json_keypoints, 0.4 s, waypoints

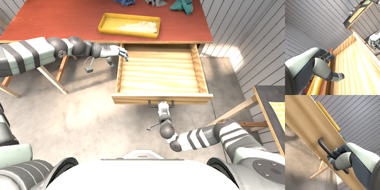R 438 -104 755, 47 0 -88, 88 -2 47, 0, tips 13 40 99, 19 50 107, 4 40 102, -10 46 100. L 563 108 1009, 12 -32 -94, -31 89 -34, 55, tips 12 -5 104, 17 -73 105, 4 -73 105, -10 -73 102. Base. Head 0 62. Camera 120 1 1515, 47 0 -88, 0 -100 0
{"right": {"points": [381.8, -104.3, 860.9, 429.3, -103.6, 750.3, 447.0, -104.0, 759.6], "thumb": [13.4, 40.3, 99.0], "index": [18.8, 49.8, 107.1], "middle": [3.5, 40.0, 102.2], "ring": [-10.3, 46.3, 100.3]}, "left": {"points": [549.4, 146.0, 1121.6, 551.7, 141.2, 996.0, 575.0, 74.7, 1021.4], "thumb": [12.5, -5.3, 104.4], "index": [17.5, -72.7, 105.4], "middle": [3.6, -72.9, 105.2], "ring": [-10.5, -73.2, 102.0]}, "base": [0.0, 0.0, 0.000], "head": [0.001, 1.082]}

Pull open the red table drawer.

{"right": {"points": [379.2, -104.9, 861.0, 427.2, -103.7, 750.4, 446.6, -104.1, 761.0], "thumb": [11.2, 33.4, 99.5], "index": [19.1, 55.8, 106.1], "middle": [3.5, 48.0, 103.0], "ring": [-10.3, 52.5, 100.8]}, "left": {"points": [548.9, 145.4, 1122.2, 551.2, 140.9, 996.5, 574.7, 73.9, 1021.9], "thumb": [12.4, -5.0, 104.4], "index": [17.4, -72.9, 105.4], "middle": [3.7, -73.0, 105.2], "ring": [-10.4, -73.4, 102.0]}, "base": [0.0, -0.1, 0.000], "head": [0.004, 1.080]}
